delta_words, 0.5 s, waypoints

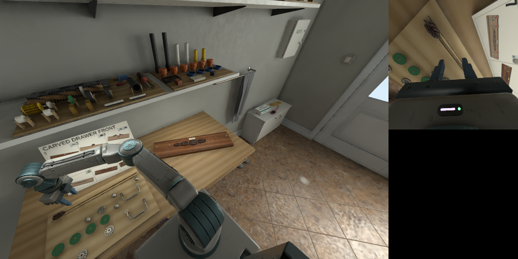R -606 677 252, 1 100 -1, -12 1 99, 41. Base. Camera 766, 0 67 75, 100 0 0

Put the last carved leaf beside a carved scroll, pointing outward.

R left 64 down 12 near 54 ccw 21 tipleft 1 B500500500
